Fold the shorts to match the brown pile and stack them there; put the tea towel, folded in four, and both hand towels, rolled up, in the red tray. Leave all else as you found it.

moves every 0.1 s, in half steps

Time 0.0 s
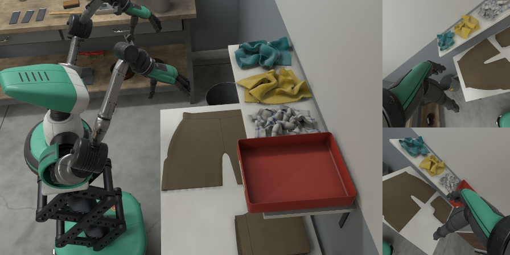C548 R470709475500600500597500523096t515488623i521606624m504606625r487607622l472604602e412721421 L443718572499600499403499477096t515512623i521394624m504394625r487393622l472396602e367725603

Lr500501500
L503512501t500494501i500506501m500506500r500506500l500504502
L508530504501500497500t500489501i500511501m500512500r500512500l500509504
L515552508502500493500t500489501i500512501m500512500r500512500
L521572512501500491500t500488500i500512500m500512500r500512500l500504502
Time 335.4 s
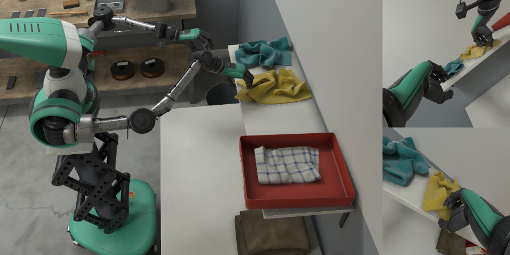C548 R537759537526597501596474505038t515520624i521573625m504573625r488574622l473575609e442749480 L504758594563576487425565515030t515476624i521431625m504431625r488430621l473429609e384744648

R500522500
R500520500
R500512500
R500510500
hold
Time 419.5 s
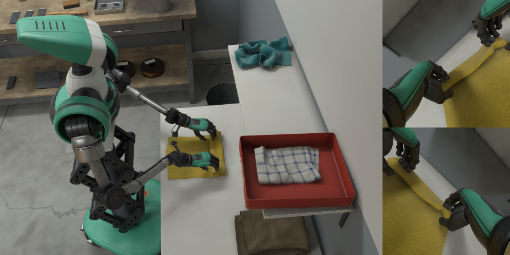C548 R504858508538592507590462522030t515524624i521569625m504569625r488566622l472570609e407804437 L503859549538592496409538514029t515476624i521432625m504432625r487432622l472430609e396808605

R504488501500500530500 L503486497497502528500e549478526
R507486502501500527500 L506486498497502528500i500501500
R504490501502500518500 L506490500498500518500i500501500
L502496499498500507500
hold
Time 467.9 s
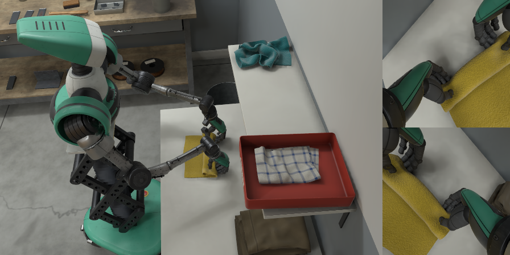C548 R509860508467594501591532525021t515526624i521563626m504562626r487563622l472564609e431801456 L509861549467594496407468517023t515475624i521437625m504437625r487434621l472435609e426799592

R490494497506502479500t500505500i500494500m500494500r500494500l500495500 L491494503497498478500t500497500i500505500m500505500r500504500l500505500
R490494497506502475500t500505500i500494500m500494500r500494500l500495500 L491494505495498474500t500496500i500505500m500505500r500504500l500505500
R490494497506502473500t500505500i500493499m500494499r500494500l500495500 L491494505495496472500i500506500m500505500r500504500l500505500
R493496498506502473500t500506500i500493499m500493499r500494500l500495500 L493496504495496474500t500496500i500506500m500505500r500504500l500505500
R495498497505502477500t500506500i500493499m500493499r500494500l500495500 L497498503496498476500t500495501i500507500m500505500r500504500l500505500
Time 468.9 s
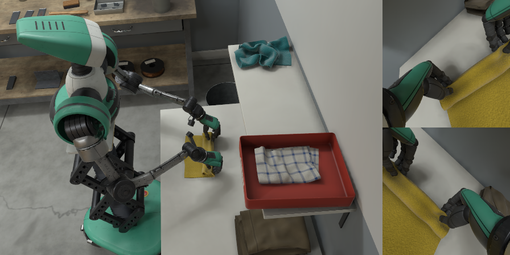C548 R507858508498600509597500523006t515530625i521552626m503550627r487547622l472550609e416806447 L507859550498600491401500515006t516470626i522449626m504448626r487446621l472450609e410806600

Rt501519495i499492497m501495497 Lt500486497i499506498m500504498r500507500
Rt501521494i499489496m501494497 Lt501480495i498508497m501505498
Lt501478493i498511496m501506497
Rt501520494
Rm501493497
R502500499 L503500501499500498500
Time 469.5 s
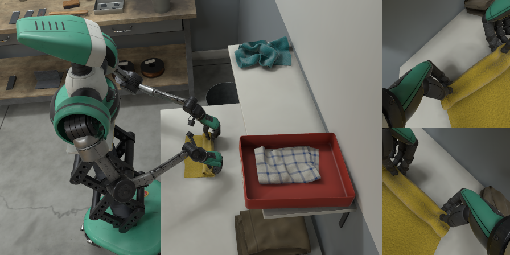C548 R507858508498600509597500523004t516533625i521553627m504551627r487547622l472549609e416806447 L507859550498600491401500515004t515468625i520449626m504449626r487452622l472451609e410806600

R506498500501500497500m500492496 L504500501501500496500i500511496
R513496500500500494500 L511498502501500496500
R519496500500500494500t501520494i499488496 L518498502500500494500
R525498500500500494500 L526496502500500494500
R532498500 L532498502501500496500
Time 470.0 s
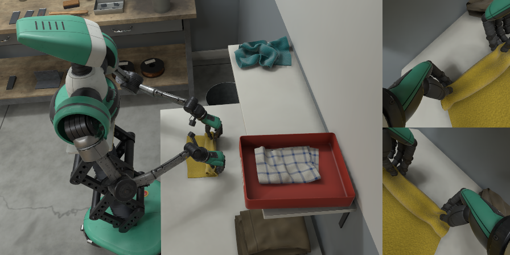C548 R511858508502600509597496523003t516533626i521553626m503550627r487547622l472549609e417806448 L511858550503600491401504515004t516468625i522449626m504449626r487452622l472451609e412805599

R539498502501500496500t501521493 L539500502501500496500t501480494
R545498502i499488495 L543500502501500496500
R549500502499500496500 L547500501501500496500
R554500503501502496500 L551498502
R549500500501502496500 L545498502499500496500
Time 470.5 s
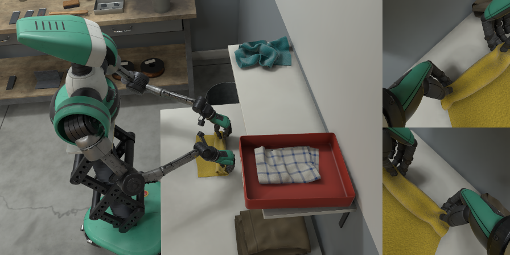C548 R524858508505599510597493523003t516534625i523553626m503550627r487547622l472549609e426803453 L523858551506599491401507515004t516467625i522449626m504448626r487452622l472451609e420802595

R539498502 L536500500
R522498501 L522500501
hold
R500500500499500498500
hold
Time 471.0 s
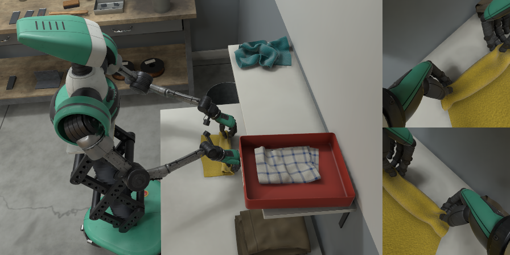C548 R529857509506599510597492522003t516534625i523553626m503550627r487547622l472549609e430802456 L528858551507599491401508515004t516467625i522449626m504448626r487452622l472451609e424800593

hold
R497496499501500496500 L498496501501498496500
R496490499500500494500 L496492499502498493500
R489486499501500489500 L489486499502500489500
R483482499501500483500 L484482501501500483500
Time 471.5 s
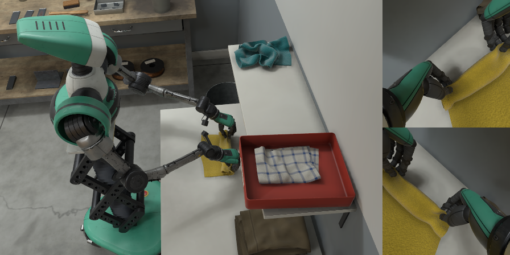C548 R528856509511599510597487522003t516534625i523553626m503550627r487547622l472549609e427803454 L527856551512599492402513514004t516467625i522449626m504448626r487452622l472451609e421802594

R477484499500500481500 L479482501502498480500
R477486499500500481500 L477486499502498480500
R475492500498500482500 L477492499502500482500
R475496500498500482500 L475498500502500482500
R473500501499500484500 L472500499503500484500e458514506
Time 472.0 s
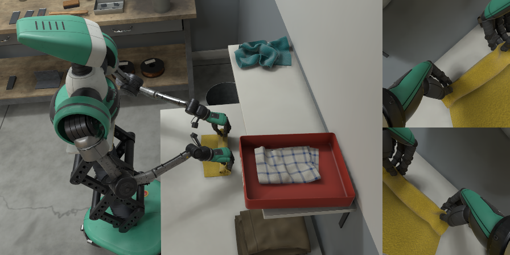C548 R523852508528596509593471522003t516534625i523554627m503550627r487547622l472549609e416807451 L522853551529596494405529514003t516467625i522449626m504448626r487452622l472451609e410807596

R472500499499500484500 L472500499503500484500e459514503
R472500499497500484500e459510497 L472500499503500484500e457514498
R473502501497500484500e460510499 L472504499503498484500e458514493
R473504501499500485500 L475504500504500486500e459512491
R472508499500500487500i497487495 L475508500502500487500e458510489
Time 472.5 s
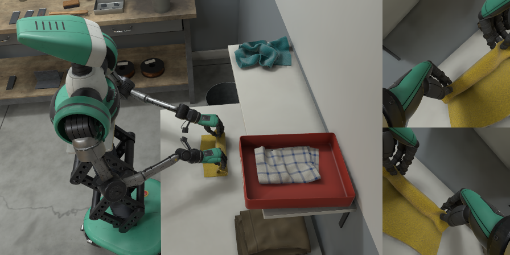C548 R516853508542591507588458522002t516535625i523554627m503550627r487547622l472549609e404810451 L515853550542591496411542515003t516467625i522449626m504448626r487452622l472451609e398810595

R475508500500500487500 L474510498502500487500e457510485
R477510499500500487500 L474510498502500487500e458510481
R474512498500500487500 L475512500500500487500e456508477
R476512498500498487500 L475512500501500489500e457506472
R477512499500498487500 L477514499501500489500
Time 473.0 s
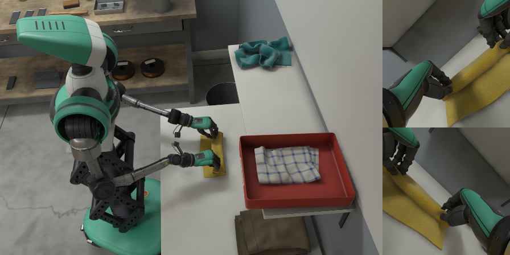C548 R510855508552585508582448523002t516535625i522555627m503550627r487546622l472549609e393812455 L509856550552585497416552515003t516467625i522449626m504448626r487452622l472451609e387813590

R477514499501500489500 L478516499501500489500
R481514500501500491500 L481514500501500489500
R485512501499500492500 L485512501
R491506499 L492508501501500496500
L496504501
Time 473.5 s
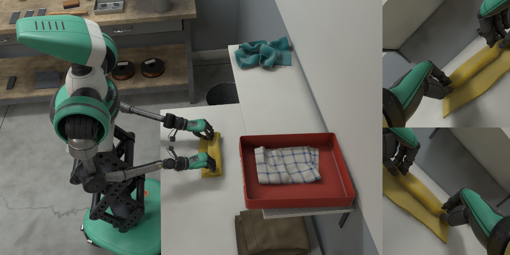C548 R505858507559581508578441523002t516535625i522555627m503551627r487546622l472549609e383813464 L505858550559581497421559516003t516467625i522449626m504448626r487452622l472451609e379813581

Rm502492496
hold
Ri498486495 L500502500501500502500
R500498500499500509500t500512496i499492497m501498497r500506500l499504501 L499498498501500510500t500486495i499505498m500501498r500496501l499495501
R497496503496502520500t499497499i500508501m500511500r499515501l497514502 L497494499503498520500t500501499i499490501m499489500r499483502l497485502
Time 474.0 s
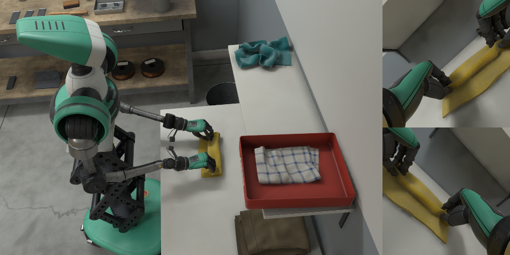C548 R505858507557582507579443523003t516535625i521555627m504551627r487547622l472550609e385813461 L504858550557582497419557516004t516467625i522449626m504447626r487451622l472450610e380813583

R496494501496502527500t499485499i500517499m500520499r499523501l499524501 L497494497503498527500t499513499i499480501m500481500r500475500l500475500
R496494499497502528500t499482500i499519499m500522499r500523501l501523499 L497492497501500529500t499515499i499477500m500484499r500481499
R498490501500502530500t499484500i499516498m501517498r501513499l502514498 L499488496500500530500t500514500i499479498m500487499r501491499l502489499
R498486501500500530500t500493500i499508499m500508499r501508498l502507499 L499484498497500528500t500507500i500488497m500492499r501493499l502493499e547488539
R503482501500500530500i500502499m500502500 L504480499498500530500t500502500i500497499m500495500
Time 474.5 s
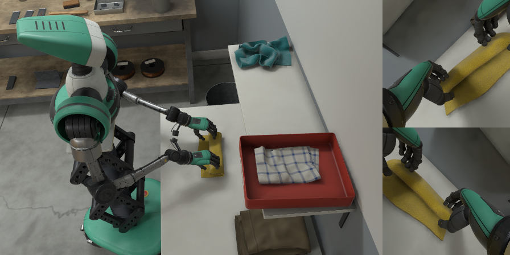C548 R503856508534594505591466523044t515518624i521576626m504576625r487573622l472576609e397810449 L502857549534594498407534515042t515482624i520423626m504426625r487428622l472425610e391811597

R506480500500500532500l500502500 L506480498498500532500
R511474501501500534500e560486490 L509476497497500535500
R513474500499500534500e563486498 L512474498497500535500
R517476501499500534500e564486508 L516474499496502533500
R522478501501500534500 L521478499498502532500
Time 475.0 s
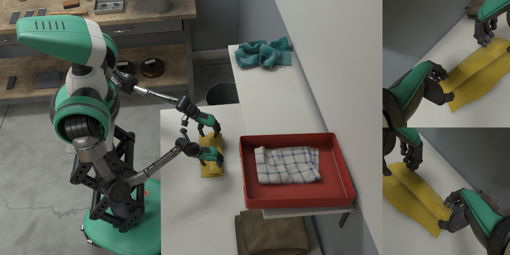C548 R505851508504600504597495523043t515517624i521576625m504576625r487576621l472578609e412807447 L504851549504600496401505515043t515482624i521424625m504424625r488423621l473422609e406808599

R528482501500500532500 L528482501498502532500
R532490502498498530500 L532488500500502530500
R535496503498498526500 L533494497498502526500
R535500503501500521500 L533500497499502522500e557470483
R522500501500500513500 L523500499500500513500e540478495
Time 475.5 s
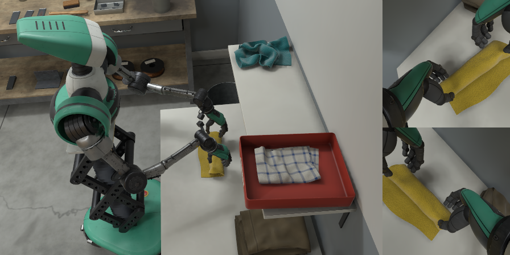C548 R512849509478597503595521524043t515517624i521576625m504576625r487576621l472578609e428802455 L511849549478597495404479516043t515482624i521424625m504424625r488423621l473422609e423801594

R508498499 Le515490499
hold
L498498501
hold
hold
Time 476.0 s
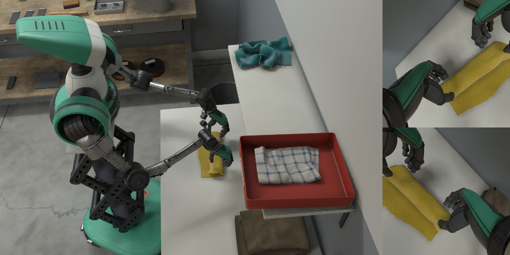C548 R513848509476597503594523524043t515517624i521576625m504576625r487576621l472578609e430801456 L512849549476597495404477516043t515482624i521424625m504424625r488423621l473422609e425800593

R507502502501500502500 L508500499499500503500
R513502502501500504500 L515502499499502504500e521486499
R519506500500500506500 L521506499500502506500e531478498
R520510502499500509500 L524510502501500508500e533476493
R520516502499498509500 L523514501501500508500
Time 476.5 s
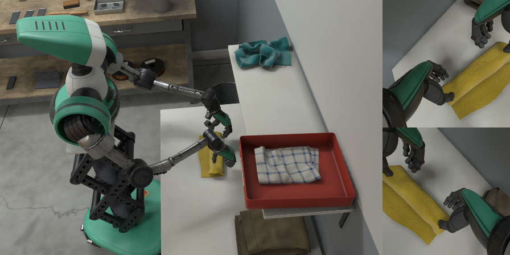C548 R516850509471596503593527525043t515517624i521576625m504576625r487576621l472578609e434799459 L516850549472596495405473517043t515482624i521424625m504424625r488423621l473422609e431796592

R515522501498498507500e527482510 L519520500501502508500
R509524501498500507500e522482503 L512526498500502506500
R504524499497500505500e516486503 L506526500502500506500
R502528499499500504500 L502528499501500504500
R502528499 L500526500
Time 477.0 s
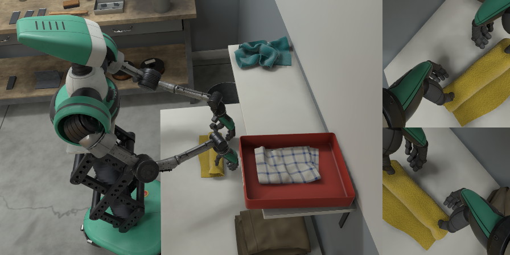C548 R519857509465594501591533525043t515517624i521576625m504576625r487576621l472578609e439795462 L519857550465594496407466517043t515482624i521424625m504424625r488423621l473422609e436792587

R500522500 L500524500500500500500
R498516501500500500500 L500516500
L500508500500500500500
hold
R500500500t500501500
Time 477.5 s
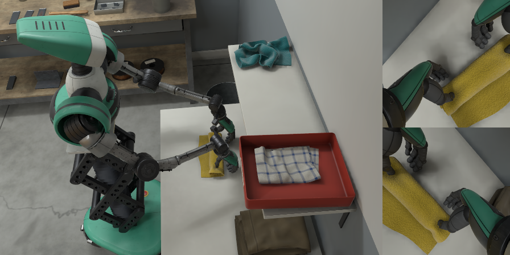C548 R519860509465594501591534525044t515517624i521576625m504576625r487576621l472578609e440795463 L519861549465594496408466517043t515482624i521424625m504424625r488423621l473422609e436792585

hold
Rt500503500i500498500m500497500r500498500l500498500 L498500501t500496500i500503500m500503500r500502500l500502500
R497502499t500505500i500496500m500495500r500496500l500496500 L496502501t500494500i500505500m500505500r500505500l500504500
R496504499501500497500t500505500i500496500m500495500r500496500l500495500 L494504502499500498500t500494500l500504500
R495504497500500500500t500505500i500496500m500495500r500496500l500495500 L494504502500500500500t500495500i501505500m500505500r500505500l500504500
R495500497499500504500t500505500i500496500m500495500r500496500l500495500 L494502500501500504500t500495500i501505500m500505500r500505500l500504500
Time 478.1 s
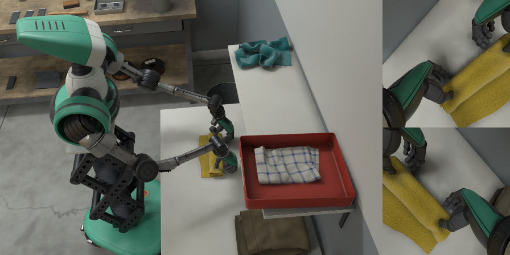C548 R518861509465594501591534525035t515521625i521572625m504570625r487572621l472573609e439796462 L518861550465594496407466517033t515477624i521429625m504429625r488429621l473426609e435792586

R496500499t500505500i500496500m500495500r500496500l500495500 L496500499502500506500t500496500i500505500m500505500l500505500
R496500499499500503500t500505500i500496500m500495500r500496500l500495500 L496500501501500502500t500496500i500505500m500505500r500505500l500505500
R493498498500500500500t500505500i500496500m500495500r500496500l500495500 L494498502499500498500t500495500i500505500m500505500r500504500l500505500
R493498498501500496500t500505500i500496500m500495500r500496500l500495500 L492498503499500496500t500495500i500505500m500505500r500505500l500505500
R493498498502500489500t500506500i500496500m500495500r500496500l500494500 L492496503499498490500t500495500i500505500m500505500r500505500l500505500
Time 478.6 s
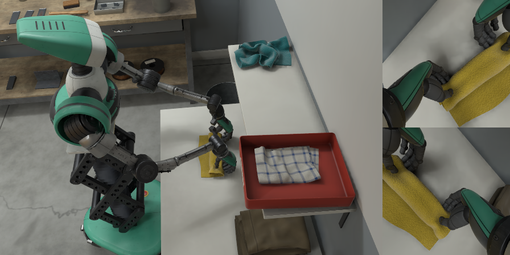C548 R517860509464593501591534525023t515527625i521566625m504563626r487565621l472566609e438796461 L517861550464593496408466517020t515472625i521437626m504437625r488436621l473434609e434793587

R490496497503502484500t500506500i500496500m500494500r500496500l500494500 L492496503499498484500t500495500i500506500m500505500r500505500l500505500
R490494497506502479500t500506499i500495500m500494499r500496500l500494500 L491496505497498478500t500494500i500506500m500505500r500505500l500505500
R490496497506502475500t500507499i500495500m500494499r500496500l500494500 L491496505495498474500t500493500i500507500m500506500r500505500l500505500
R490496497506502473500t500507499i500494500m500494499r500496500l500494500 L491496505495496472500t499492499i500508499m500506499r500505500l500505500
R490496497506502473500i500494500m500494500r500496500l500494500 L493496504495496472500t499493499i500509499m500507499r500505500l500505500
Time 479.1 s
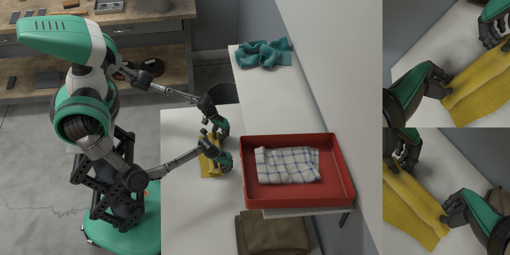C548 R515859508481598505595517524014t515531625i521562626m504558626r487560621l472557609e428802454 L516859550482598493403483516012t516469626i521442627m504442626r488442622l473441609e424800595

R495498497504502475500t500501499i500493499m500493499r500496500l500494500 L495498504496498476500t499496499i499509499m500507499r500505500l500505500
R497500499504502480500i500491499m500492499r500496500l500494500 L496498501497498480500i499509498m500507499r500506500l500505500
R499500498502502489500i500491499m501491498r500496500 Li499505499m500507499r500506500l500506500
Ri500492499r500495500 L499502503499500496500t499492498i500505498m500503498r500506499l500505500
R499502498i499491498r500495500 Lt500486497i499508498m501503498
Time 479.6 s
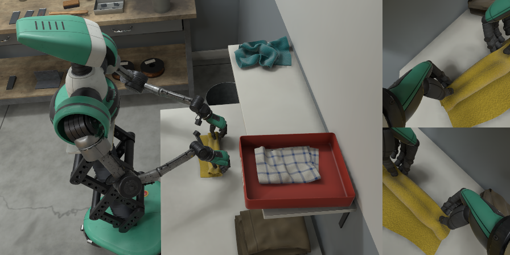C548 R515858508498600509597500523011t516527625i522555627m504552627r487553621l472549610e422804450 L515858550498600491401500515008t516471626i521448626m503448627r487450622l472450610e417803598

Rt500507499i499494498m500496498r500494500 Lt500480494i499510496m501504497
Rt500513497i499492497m500494497r500495500 Lt500476493i499511496m501506497
Rt501519495i499490496m500493496
Rt501520495i499489496m501492496
Lt500479493
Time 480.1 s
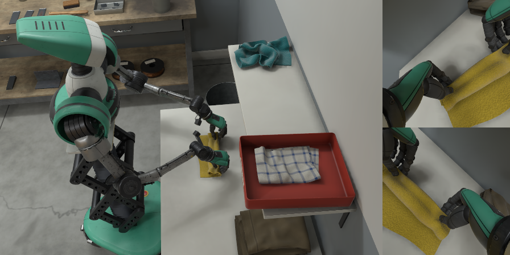C548 R515858508498600509597500523007t516530625i522553626m504551627r487548622l472548610e422804450 L515858550498600490401500515005t517469626i523448626m504448626r487451622l472451609e417803598

hold
R499498498501500496500i498488496 L500500500501500496500i497512495
R497494499501500491500t500518495m500491496 L498496501501500491500
R496490499500500487500 L494492502502498487500
R491488499500502481500t501519495 L491488503502498482500
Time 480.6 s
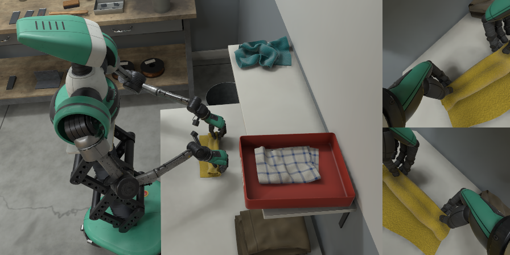C548 R514856508505599509597493523006t516530625i520553626m504551627r487548622l472548610e419805449 L514857550505599491401507514005t516468626i520447626m504448626r487451622l472451609e415804599

R489486498499502479500i500488496 L489486504501498478500
R487486498499500479500t501519494 L486486503501498478500
R482484498499500479500t501519494 L482486502502498480500
R476486498499502479500 L477486501502498480500
R474492498500502481500 L475492502502498480500
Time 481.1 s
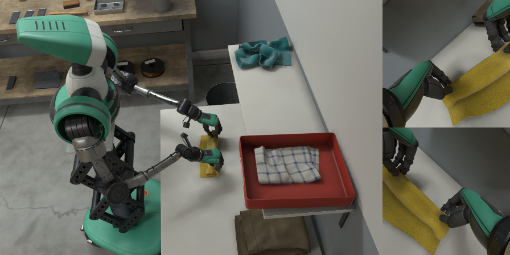C548 R510853508523597509594475521005t516531625i522552626m503551628r487548622l472548610e409808446 L510853550524597492404525513005t516467625i520447626m504448626r487451622l472451609e404807601

R474496498498500482500t500519494 L475498500504500482500
R474498498496500482500 L473500501505500484500
R472500499499500484500 L473500501503500484500e458508501
R472502499499500484500 L473502501503500484500e460506499
R472502499497500484500 L473502501503500484500e458506493
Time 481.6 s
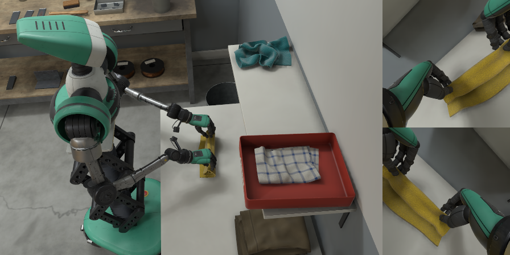C548 R503853507538592508590461522005t516531625i523552626m503551628r487548622l472548610e396810447 L504853550539592495409539515004t516467625i520447626m504448626r487451622l472451609e392810601

R474504498497500486500 L475504500502498487500e456508489
R474508498500498487500 L475508500502500487500e457508485
R474510498500498487500 L475510500502500487500e456506481
R474510498499500485500e456500515 L475510502502500487500
R476510498499500485500e455500522 L475512502502500489500
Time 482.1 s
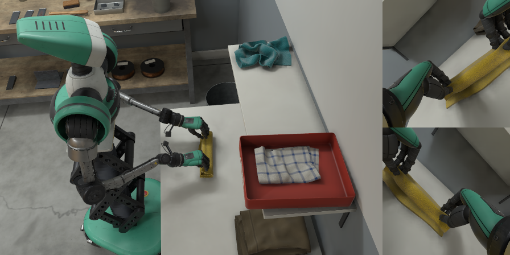C548 R497854507548587508584451522005t516532625i523552626m503551628r487548622l472548610e385811449 L498854549549587496414549515004t516467625i520447626m504448626r487451622l472451609e381811597

R476512498500500487500 L475514502502500489500
R478514497501500489500 L477516501500500487500
R478516497501500489500e457498536 L477518501501500489500e459502461
R480516498499500492500e465498533 L481516500501500491500e468500469
R487512498500500494500e472498530 L485514501502500493500i500513495e476500474
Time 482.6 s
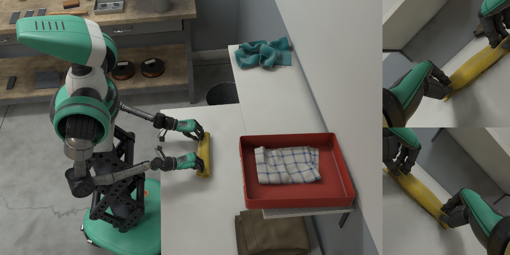C548 R491857507557582508579443523005t516532625i523552626m503551628r487548622l472548610e373810457 L492858549558581497420558516004t516467625i520447626m504448626r487452622l472451609e370812588

R493508498501500496500e484498520 L492510501e486500484
Re492498509 Le495500491
hold
hold
R500498500498502511500 L500500500501498510500
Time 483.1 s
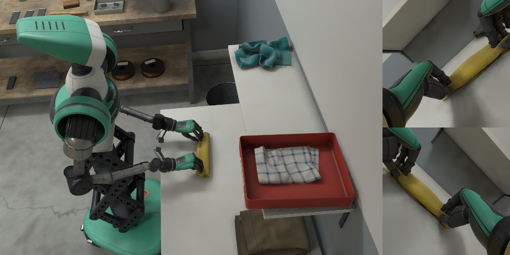C548 R491858507558581508578442522005t516532625i523552626m503551628r487548622l472548610e371810460 L491858549558581497420558516004t517467625i521447626m504448626r487452622l472451609e368812586

R498496501495502523500t500513496i498494498m501497497r500505501l499505501 L497496497501496523500t499486496i499507498m500501499r500496501l499495501
R496498499495502529500t499500499i499509501m500511500r499516501l498515502 L497496497501498529500t498500498i500489501m499489500r499486501l498484501e551492576
R496496499500502530500t499489499i500519500m500523500r499528502l500527500 L497496497500500530500t498513499i500481500m500479501r500474502l499476501
R497492499502502531500t499486499i499520499m500521498r500520500l501525499 L497490499496500531500t498517499i500480499m500483499r500480500l501477499
R500486500502500531500t499486500i499520496r502509498l502515498 L499484498494500532500t499516500i499481497m500486499r501490499
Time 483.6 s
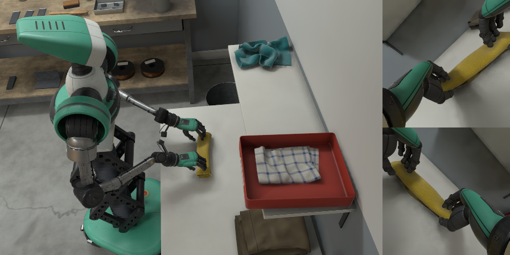C548 R489856507535593506591464522034t515521624i521569626m504572626r487572623l472575610e384809444 L489857549536593497408536514034t515479624i521430627m504429626r487429623l471426610e379810601

R503482501503500533500t499493500i499511498m501506498r501505498l501506499 L503480497494500532500t500507500i500489497m500493499r501494498l502493499
R506478500501500534500t500498500i500504499 L508480497496500533500i500497499m500496500
R511476501499500534500i500499501m500501500 L510476503499502534500t500499500m500499500
R515474501499500534500 L513474508499502534500
R520476504496500533500 L518476515501502534500
